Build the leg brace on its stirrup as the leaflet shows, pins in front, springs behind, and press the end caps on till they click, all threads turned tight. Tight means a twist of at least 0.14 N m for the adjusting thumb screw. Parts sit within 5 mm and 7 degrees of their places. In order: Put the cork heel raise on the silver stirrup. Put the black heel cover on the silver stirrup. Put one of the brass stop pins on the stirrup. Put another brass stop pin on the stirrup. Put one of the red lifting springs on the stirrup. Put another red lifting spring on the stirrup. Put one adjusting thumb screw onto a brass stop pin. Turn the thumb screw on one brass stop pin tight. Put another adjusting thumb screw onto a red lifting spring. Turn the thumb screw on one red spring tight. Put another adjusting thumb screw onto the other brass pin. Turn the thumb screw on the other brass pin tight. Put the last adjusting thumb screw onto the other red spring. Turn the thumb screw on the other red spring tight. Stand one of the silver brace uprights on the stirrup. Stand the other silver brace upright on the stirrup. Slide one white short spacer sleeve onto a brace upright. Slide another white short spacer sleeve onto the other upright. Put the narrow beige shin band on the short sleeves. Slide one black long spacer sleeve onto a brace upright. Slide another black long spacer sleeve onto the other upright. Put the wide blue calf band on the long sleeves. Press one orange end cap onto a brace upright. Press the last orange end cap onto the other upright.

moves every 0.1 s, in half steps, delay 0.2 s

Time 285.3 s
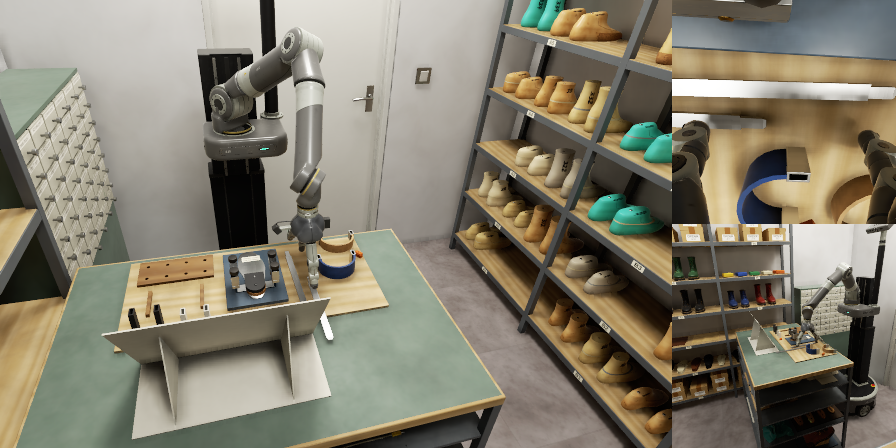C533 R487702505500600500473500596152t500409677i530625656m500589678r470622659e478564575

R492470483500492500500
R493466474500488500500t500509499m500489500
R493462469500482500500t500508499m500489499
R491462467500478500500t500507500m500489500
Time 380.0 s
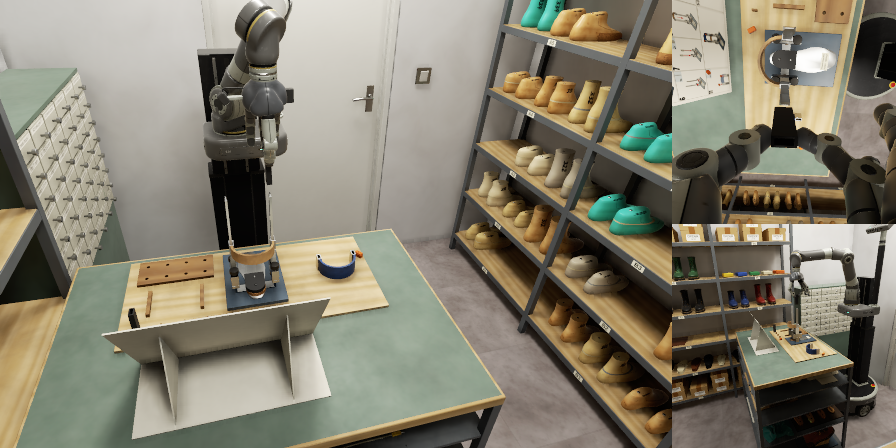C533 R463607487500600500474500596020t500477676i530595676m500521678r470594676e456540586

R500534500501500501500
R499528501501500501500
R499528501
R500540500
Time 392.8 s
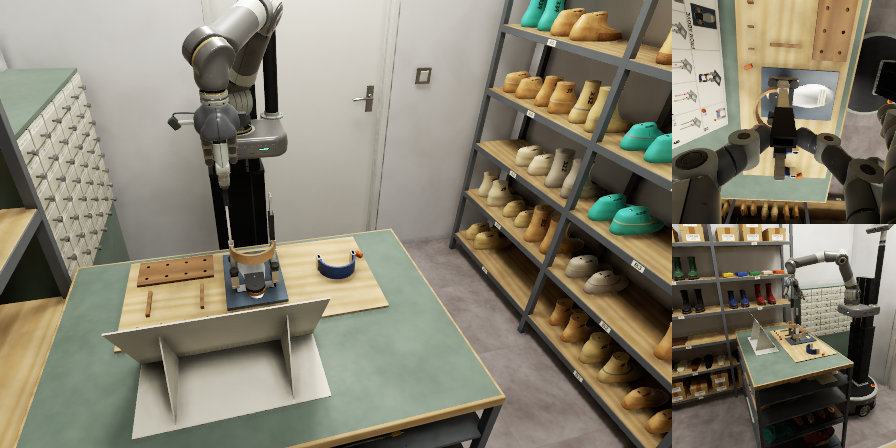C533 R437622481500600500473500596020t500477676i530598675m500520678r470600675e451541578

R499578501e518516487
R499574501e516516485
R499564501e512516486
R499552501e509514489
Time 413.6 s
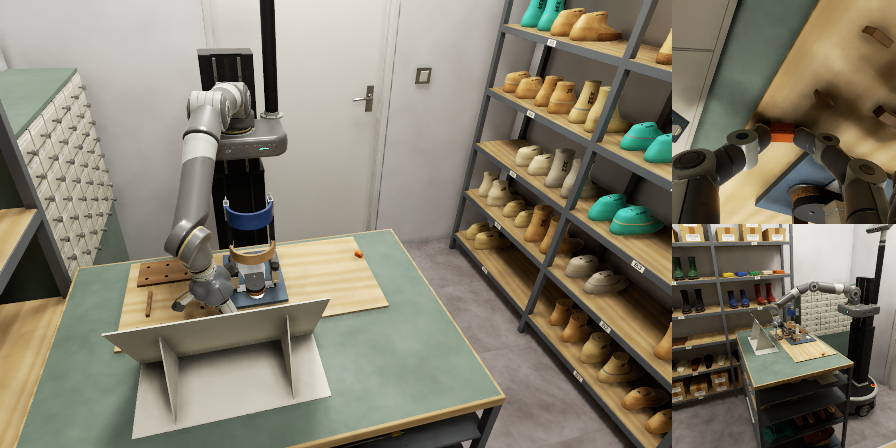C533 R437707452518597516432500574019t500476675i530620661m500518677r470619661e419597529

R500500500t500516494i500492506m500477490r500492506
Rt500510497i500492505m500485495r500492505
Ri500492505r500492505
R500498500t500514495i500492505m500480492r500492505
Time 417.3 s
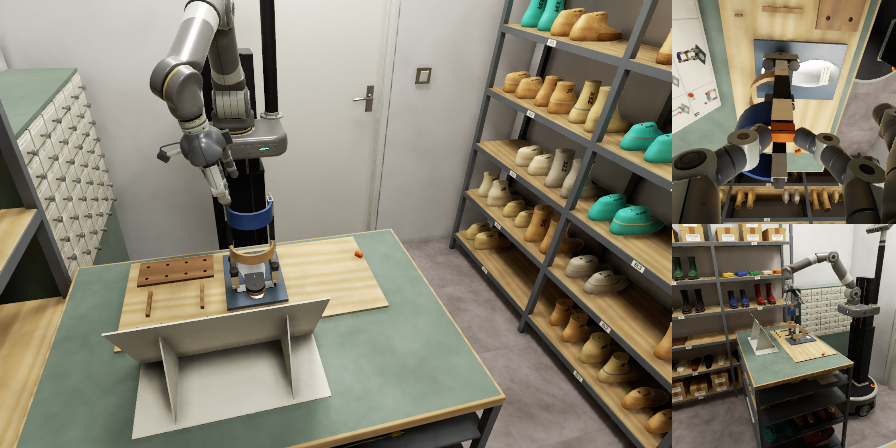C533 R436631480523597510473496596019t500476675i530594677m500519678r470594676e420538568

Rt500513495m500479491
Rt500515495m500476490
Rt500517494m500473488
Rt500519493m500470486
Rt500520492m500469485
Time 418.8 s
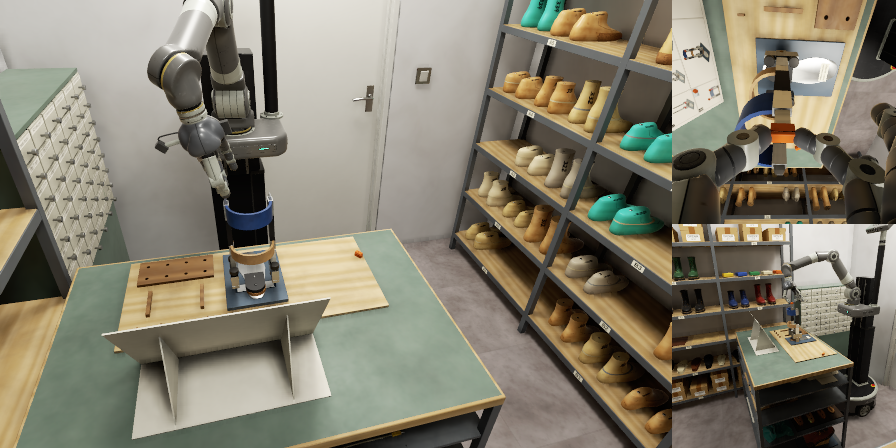C533 R436624480523597510474496596019t500476675i530593677m500519677r470594677e419537570

Rt500519493i500501500m500472487
Rt500520492m500469485
R500504500
R500512500
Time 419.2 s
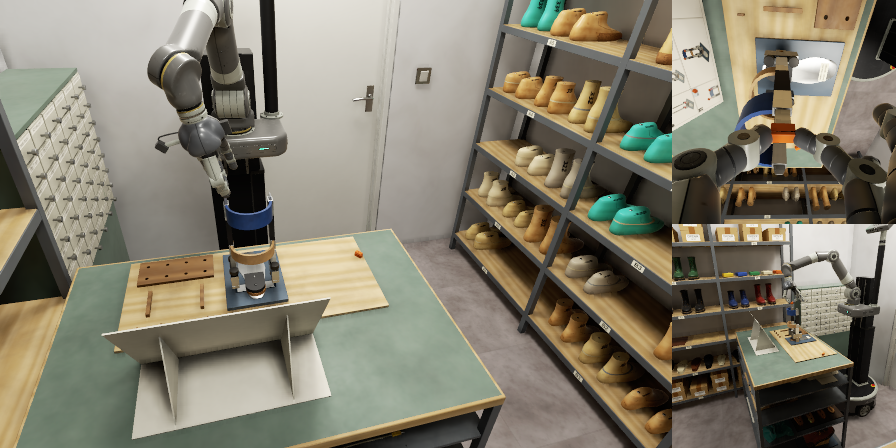C533 R436625480523597510474496596019t500477675i530595676m500519677r470595677e419537570

R500518500
R500520500
R500520500
R500520500
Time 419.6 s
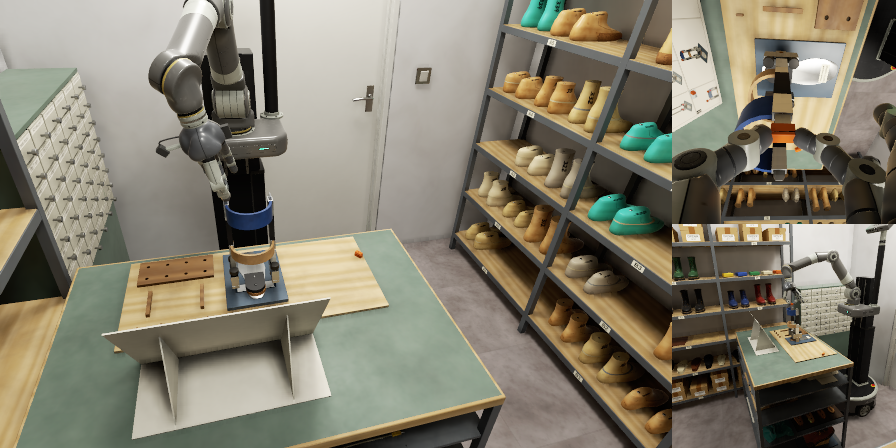C533 R436628480522597510473496596018t500477675i530595676m500519677r470595677e419538569

R499514501
R499506501
hold
hold
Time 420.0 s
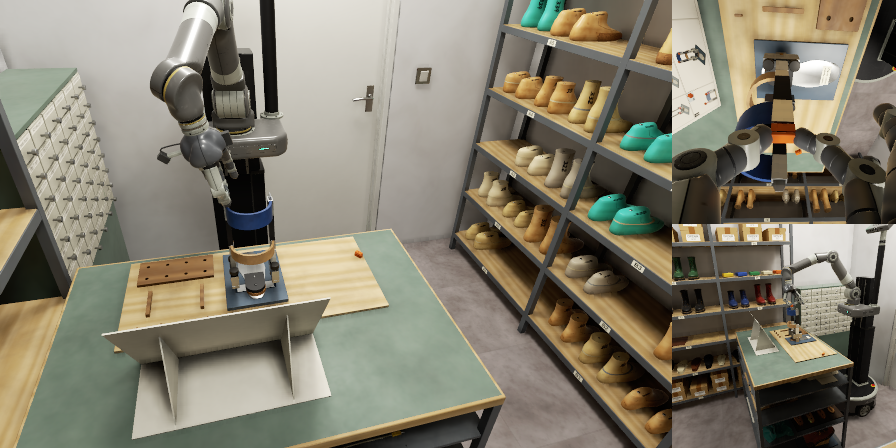C533 R436631480523597510474496596018t500477675i530595676m500519677r470595677e419538568

hold
Rt500510497m500483494
Rt500499500m500499500
Rt500498500m500501500
Rt500497500m500502500
Rt500497500m500503500
Rt500495500i500509496m500506500r500509496
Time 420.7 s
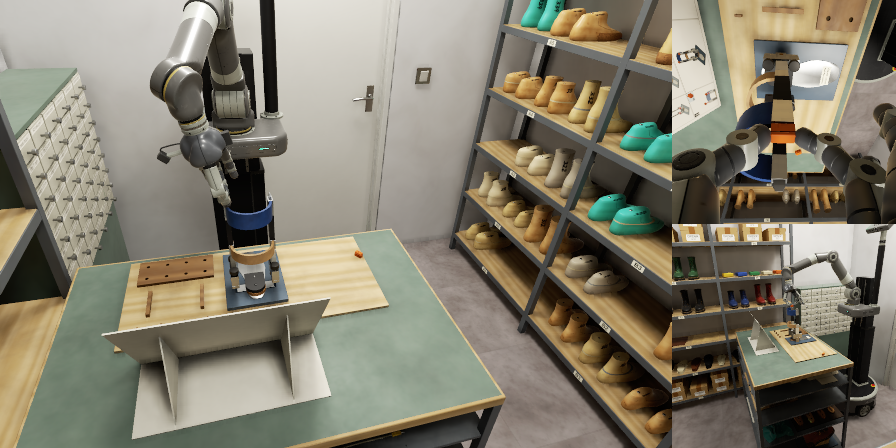C533 R436631480523597510474496596023t500475675i530595676m500521678r470595677e419538568

Rt500495500i500518490m500506500r500517491
Rt500498500i500523486r500517490
Ri500519487r500515490
Ri500513490r500512491
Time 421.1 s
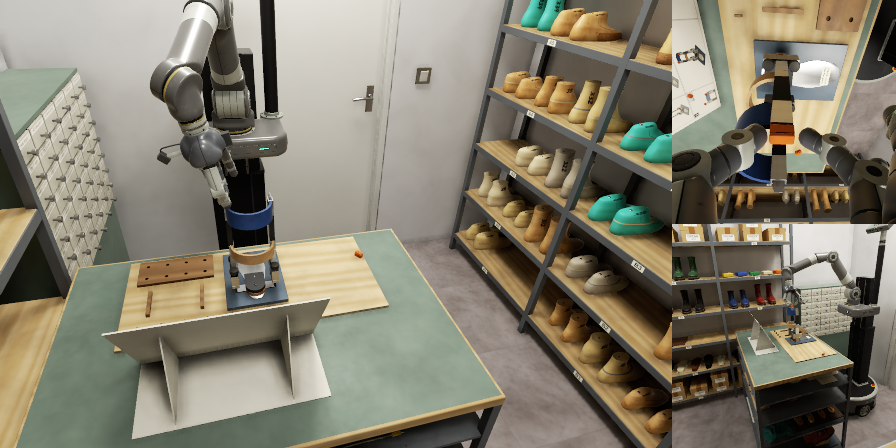C533 R436631480523597510474496596033t500470675i530610669m500527678r470608670e419538568

Ri500508494r500512490
Ri500505496
Rr500506495
Ri500501499
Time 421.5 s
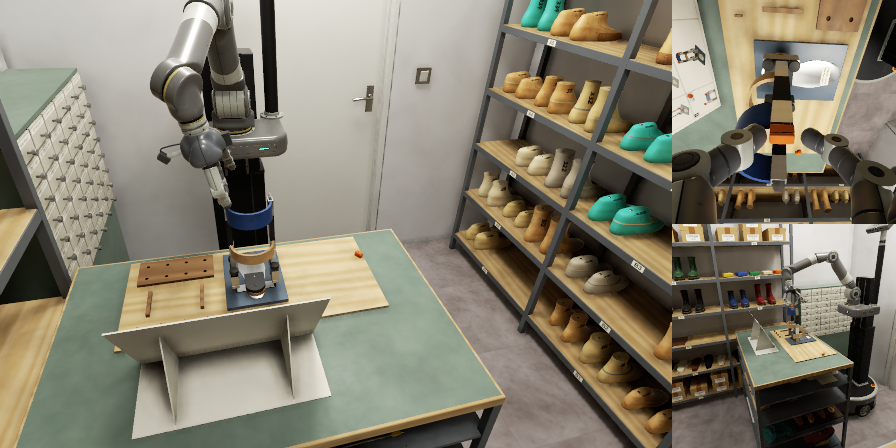C533 R436631480523597510474496596034t500470675i530624658m500527678r470622659e419538568

hold
R500492500
R500480500i500502498
R504470504
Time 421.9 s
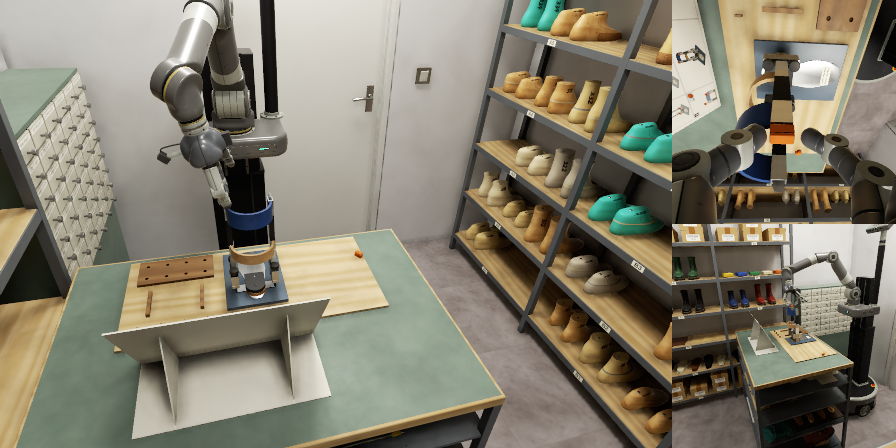C533 R436631480523597510474496596034t500470675i530622659m500527678r470625657e419538568

R511470515
R524480532
R542496554500498500500
R559510570500494500500
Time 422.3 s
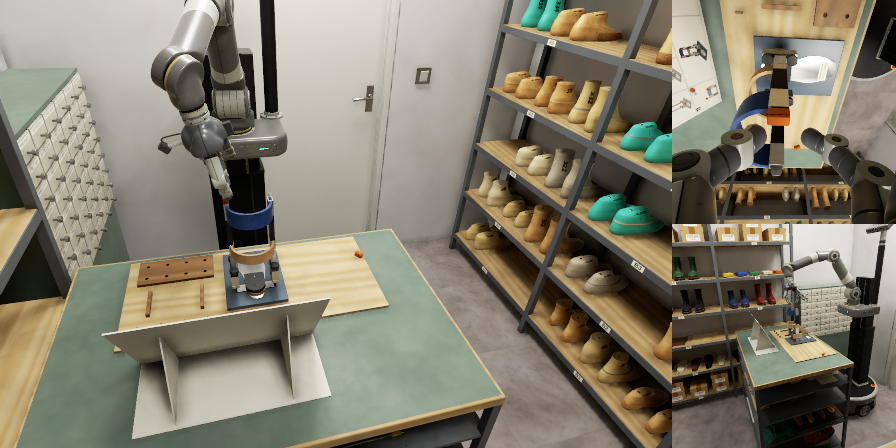C533 R439625483523597510474496596034t500470675i530622659m500527678r470625657e419535573

R570524582500492500500
R579536582500490500500
R582544580500488500500
R585550574500484500500
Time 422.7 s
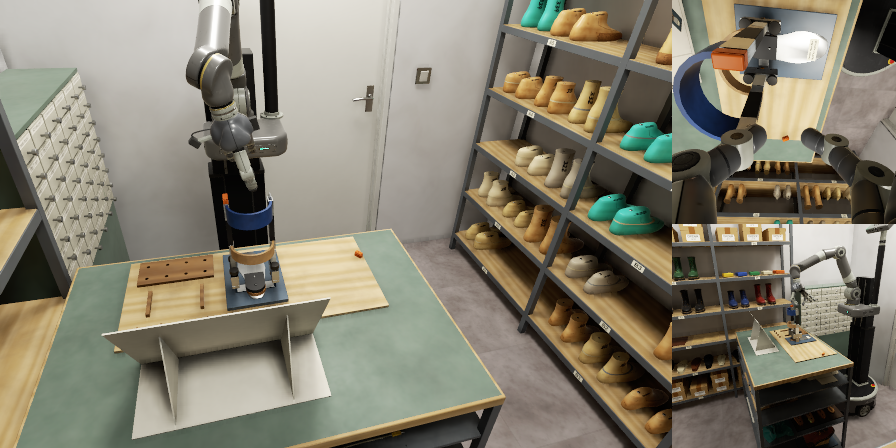C533 R454630500522597510468497595034t500470675i530622659m500527678r470625657e422529585

R585556568500480500500
R587562561500478500500
R586566554500476500500
R586570549499476499500
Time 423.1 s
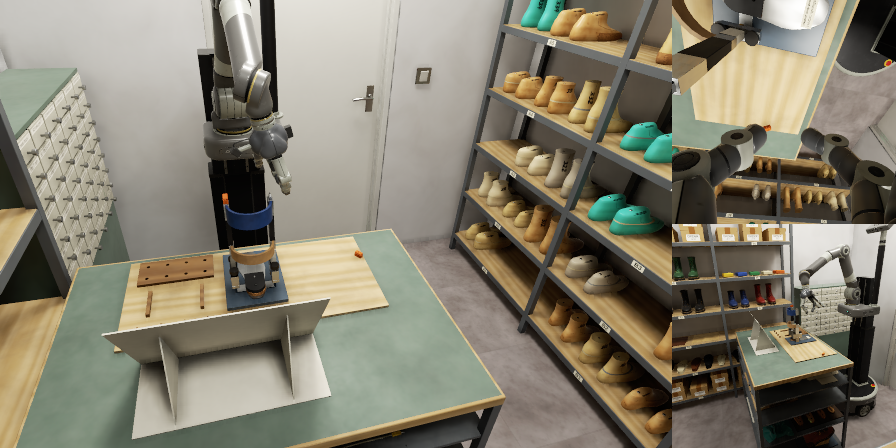C533 R473643516520597513455497589034t500470675i530622659m500527678r470625657e427529588

R586574543499476499500
R586578537499476499500e538528459
R585582530497478497500
R583586522497480497500
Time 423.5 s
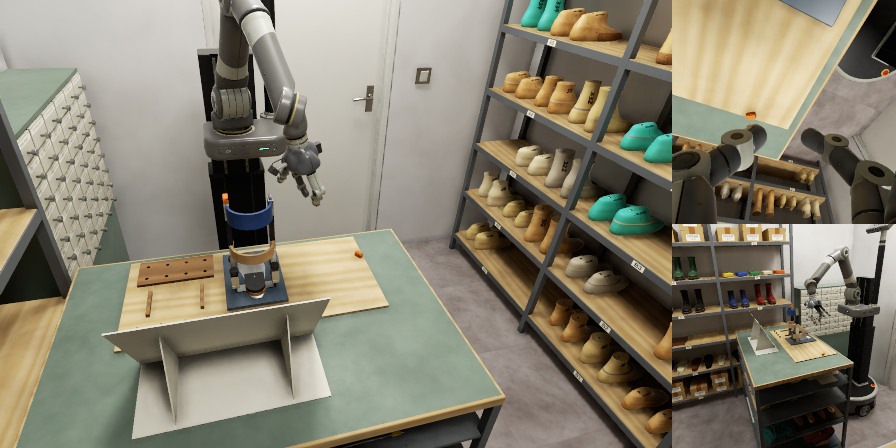C533 R492659526517597516439498579034t500470675i530622659m500527678r470625657e436534581

R583588516497484497500
R582592509499488499500
R578594502499490499500
R572592496497492497500
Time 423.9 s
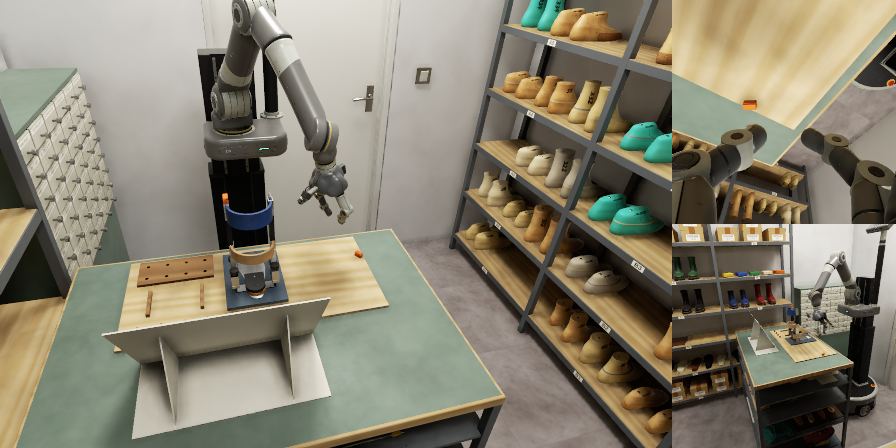C533 R510679530516597518429498570034t500470675i530622659m500527678r470625657e449545571

R564586490497494497500
R549568488
R530546488
R512526492
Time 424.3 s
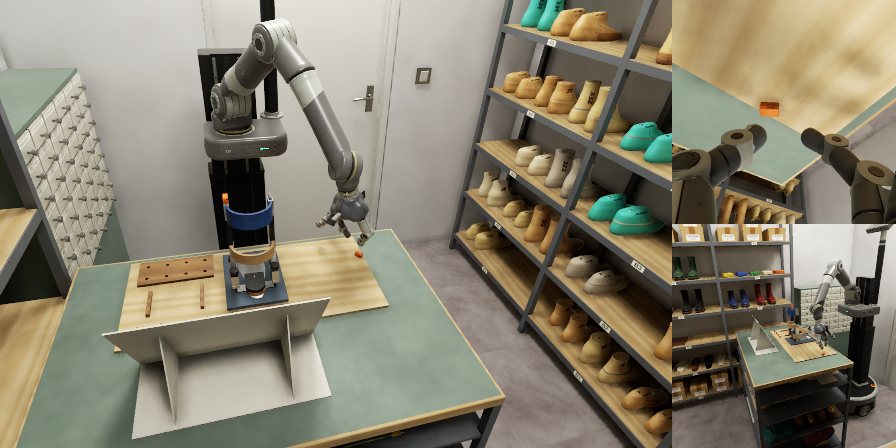C533 R525698529515597519425499567034t500470675i530622659m500527678r470625657e462560563

hold
hold
R501498499
hold
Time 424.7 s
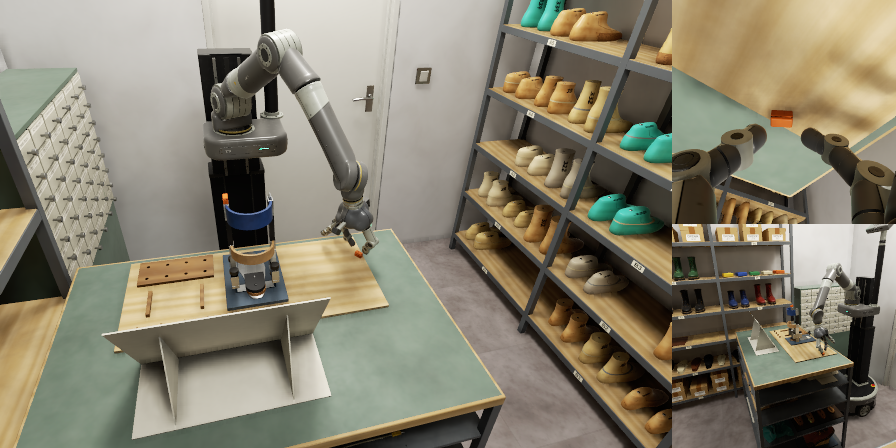C533 R526701528516597518426500567034t500470675i530622659m500527678r470625657e464563562

R500506500
R500518497e498514489
R501526499
R501528499
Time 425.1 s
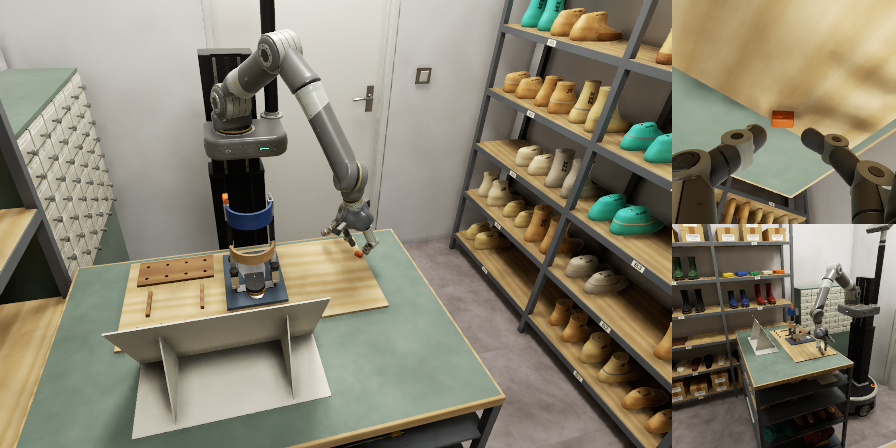C533 R527703528516597518426500567034t500470675i530622659m500527678r470625657e464564561

R500520500
hold
R499500499500502500500
Rt500499501
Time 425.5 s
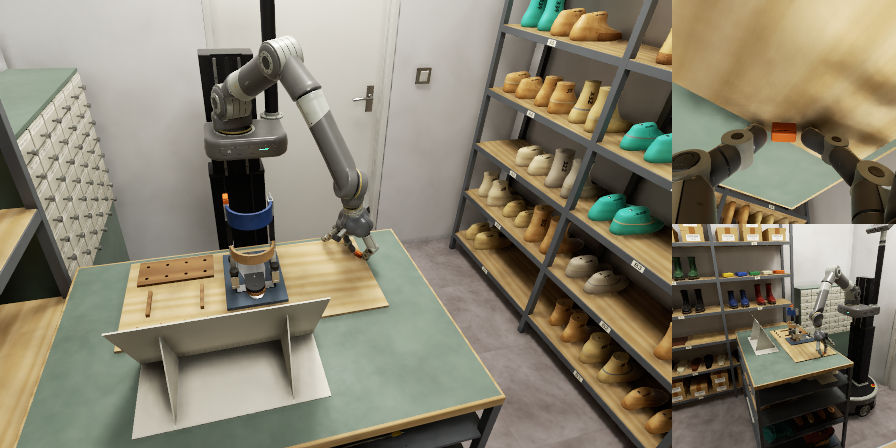C533 R527707528516597518426500567033t500471675i530622659m500527678r470625657e465567559

Rt500504501m500495500
hold
Rt500505500
Rt500506500m500495500
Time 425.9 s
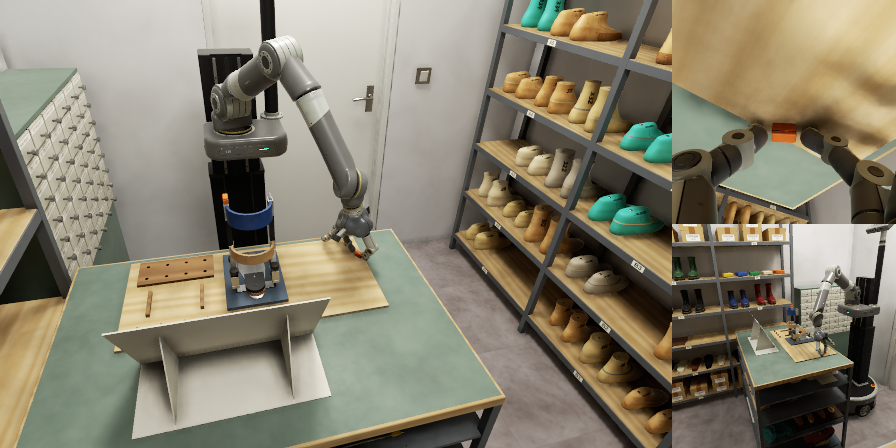C533 R527707528516597518426500568029t500472676i530622659m500524678r470625657e465567559

Rt500506499m500495500
Rt500506499m500495500
Ri500502498m500495498r500499501
Rt500512496i500499500m500483493r500496504
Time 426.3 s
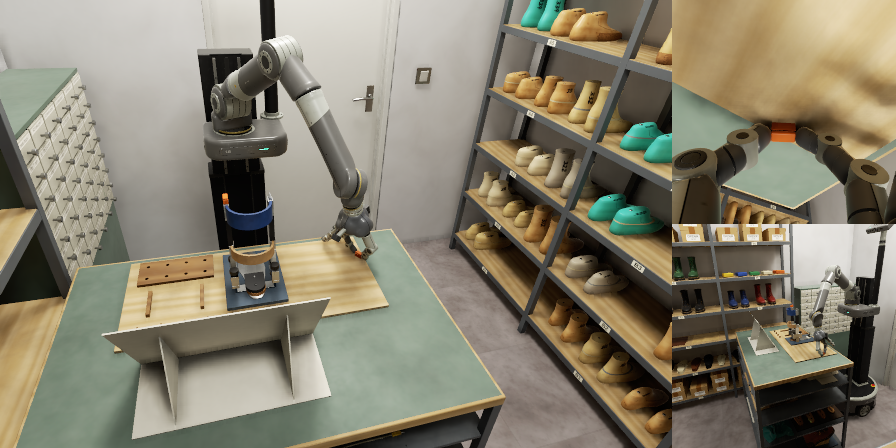C533 R527707528516597518426500568022t500475676i530622659m500521678r470625657e465567559

Rt500520492i500496504m500472487r500493506
Rt500523490i500493506m500469485r500492507
Ri500493505m500469485r500490508
Rt500520492i500492505m500472487r500492506
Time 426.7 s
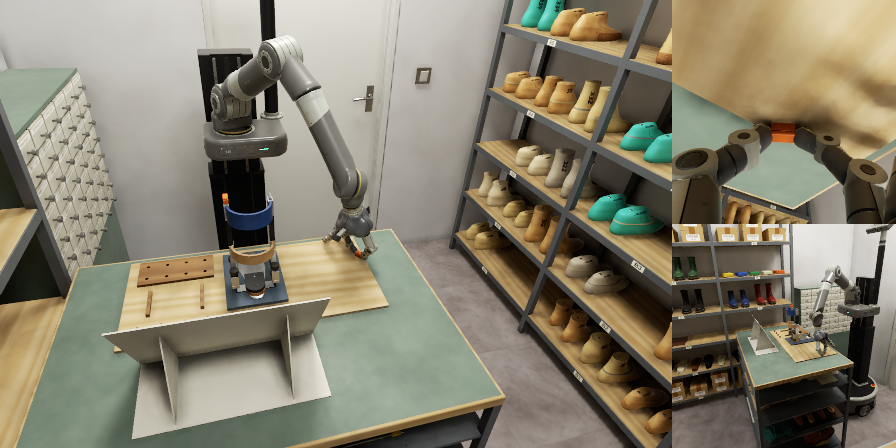C533 R527707528516597518426500568019t500477676i530617663m500519677r470618663e465567559

Rt500513495i500492505m500480492r500492505
Rt500509497i500492505m500486495r500494504
Ri500492505
R500494500i500492505r500495503
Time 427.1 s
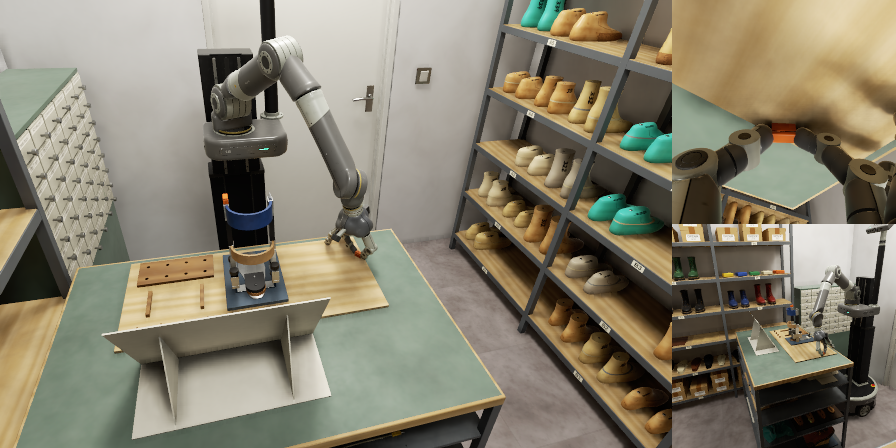C533 R527707528516597518426500568019t500477675i530608670m500520678r470608670e465567559

R500480500i500494503m500485494r500496502
R492454494
R478428488500502500500i500498501r500497501
R461412479500506500500t500511497i500497501m500483494r500496502
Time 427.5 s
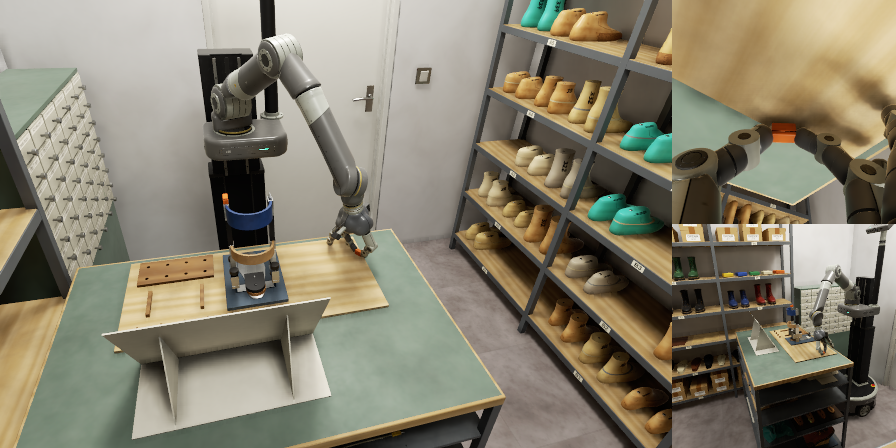C533 R526702527516597518426500568019t500477675i530599675m500520678r470603673e463564561

R449404468500508500500i500497501r500495502
R441402462503512500500t500513496m500480492r500495502e443444518
R435402459503516500500t500515494i500498501m500476490e443448520
R434404458501520501500t500517493m500473488r500496501e448452526
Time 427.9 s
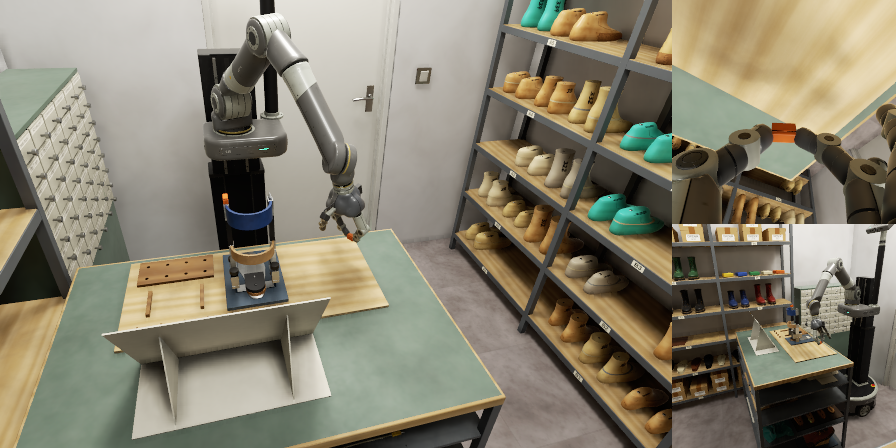C533 R516681521518597516431501572019t500477676i530596676m500520678r470598675e452551566

R432406459501522501500t500519492m500470486
R432408459501526501500t500521491m500467484
R430410456501528501500
R430410456500528500500
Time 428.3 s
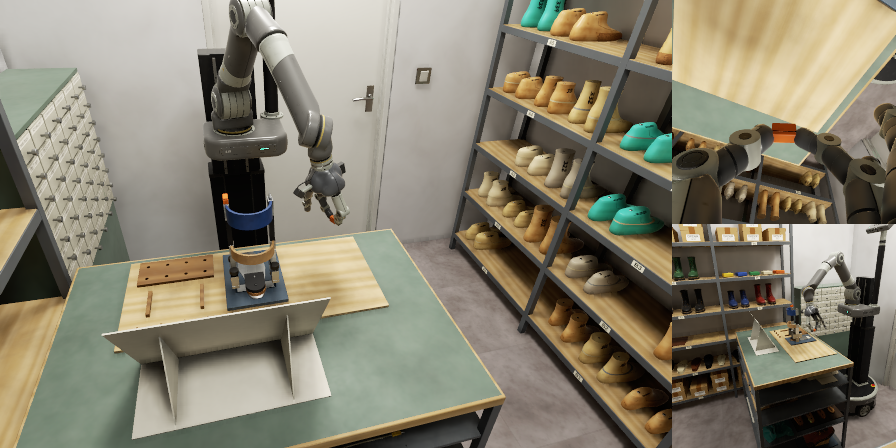C533 R501660512520597513445500583018t500478675i530595676m500520678r470594676e441540573

R430412456500526500500
R428412455501524501500
R427414453501520501500
R425418452501516501500
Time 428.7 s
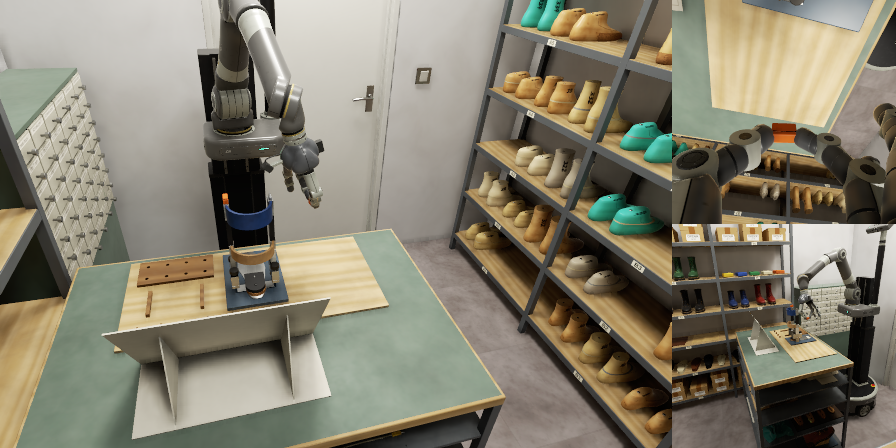C533 R485640502523597509463501593018t500478675i530595676m500520678r470594676e433534579

R425422452501512501500
R432436456500508500500
R441458462500504500500
R459482473501502501500
